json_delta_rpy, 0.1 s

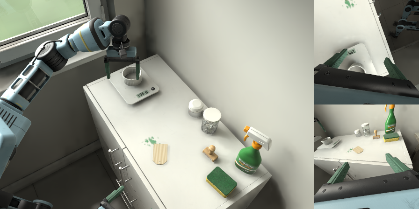R 654 112 108, 40 86 -33, 91 -42 0, 108. L 476 589 150, 6 -32 -95, -99 -17 0, 110. Camera 789 -162 984, -14 60 -79, 98 22 0

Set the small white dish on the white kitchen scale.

{"done": true}
